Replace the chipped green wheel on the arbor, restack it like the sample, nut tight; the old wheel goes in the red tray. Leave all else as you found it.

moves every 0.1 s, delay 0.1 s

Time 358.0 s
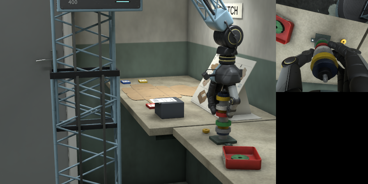C512 R581595630500600502466498594050t500466675i530526678m500539678r470519677e510436609

hold
R500500501
hold
R500501501
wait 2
R500502501t500531490i500494498m500481496r500494498
Rt500511502i500507503m500498503r500516506
Rt500479509i500555503m500524506r500555506
Rt500448503i500587486m500539502r500584492
Rt500446499i500583476m500542497r500584477
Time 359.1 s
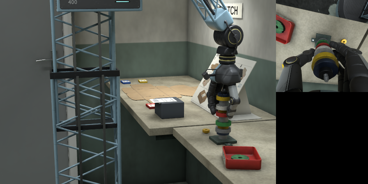C512 R581595630500600503466498594069t500460681i530556684m500552683r470551686e510437610

Rt500457493m500527495r500548480
Ri500520486m500516496r500521487
R499500499t500492497i500507494r500511491
Rt500495498r500510492
R499496500t500500499m500496500
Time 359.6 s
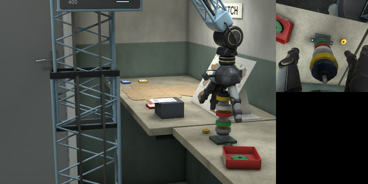C512 R581596630500600503466498594152t500410677i530623658m500589678r470619662e510437610

R500488500t500504499m500492500e495493498
R500476500t500508499m500489500e491483498
R499465501t500510499m500489499e489475499
R498457504t500510499m500489499e487468501
R497454506t500508500m500490500e487465503
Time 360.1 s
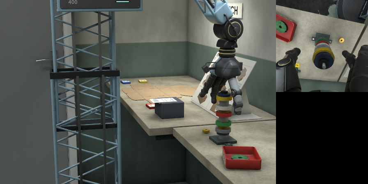C512 R580587630500600502466498594137t500417676i530621660m500578678r470625657e507430609

R496458508t500507500m500490500e488468504
R495467509t500507500m500489500e490474504
R495478509500499501500t500507500m500488500e493483503
R497487506500496501500t500508499m500488500e495491501
R497491506500489500500t500508499m500489500
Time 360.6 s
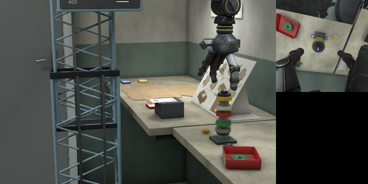C512 R578566635500600502465498594107t500429676i530621660m500559678r470625657e501414611

R496490509500481500500t500509500m500489500
R492490515500475500500t500509500m500489500
R489493521500470500500t500509500m500488500
R488499525500467500500t500510500m500488500
R488507525499467499500t500510500m500489500e503505499
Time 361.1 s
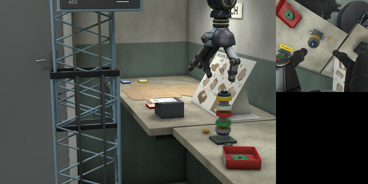C512 R575562641500600502433499575081t500440676i530621660m500545678r470625657e499411612

R490515523499469499500t500510500m500495500
R492520518500472500500t500510500m500496500
R494519512500478500500t500511500
R496516508500486500500t500511500
R497517506500493500500t500503500m500495499
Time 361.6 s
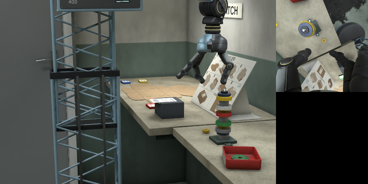C512 R570571652500600500404500527056t500455676i530621660m500534678r470625657e503417611

R496523507t500513497i500500499m500477493r500497503e509518499
R496533507t500502500i500503497m500501500r500499500e512525499
R496543507t500504500r500500499e516532500
R497549507i500505496r500502498e518537501
R497552506i500505496e517542501
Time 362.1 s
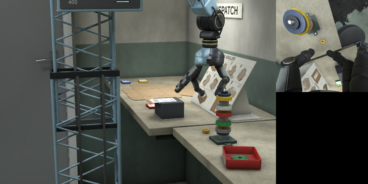C512 R568588656500600500403500523045t500463675i530620661m500531677r470623658e511432611

R498550504i500505496e514541501
R499545502e513537503
R499535501e508529502
R499523500
R500512500
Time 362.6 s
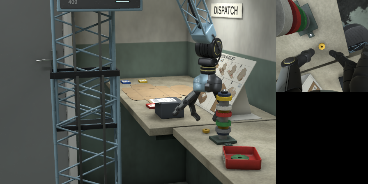C512 R568612657500600500403499523047t500464676i530625657m500534678r470625657e516450612

R500504500
hold
hold
hold
hold
R500507500t500501500m500498500
